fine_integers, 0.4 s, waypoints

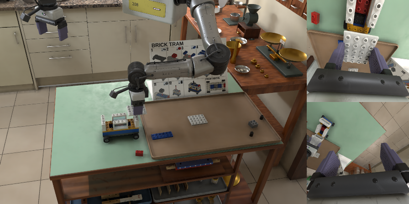R 594 -140 437, 0 0 -100, 0 -100 0, 94. L 511 193 145, -1 0 -100, -76 -65 1, 57. Base. Camera 1385 711 958, -71 -36 -61, -47 88 4
59350,-13957,43747,31401,-7,11,9400,51139,19297,14524,28471,-13150,-50,5662,0,0,0

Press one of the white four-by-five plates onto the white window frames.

59309,-13952,43715,31410,-6,5,9400,53624,16868,13177,28435,-13249,-32,4685,3,1,1
